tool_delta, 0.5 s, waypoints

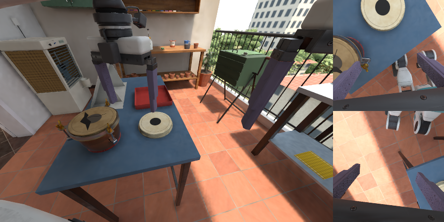R 218 141 132, 0 100 0, -95 0 31, 128. L -103 184 280, 0 100 0, 95 0 -31, 128. Base. Head 18 38. Camera 418, 0 61 79, 100 0 0

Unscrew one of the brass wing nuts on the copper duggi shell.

R498501501 L501499501500500500500 B536503614
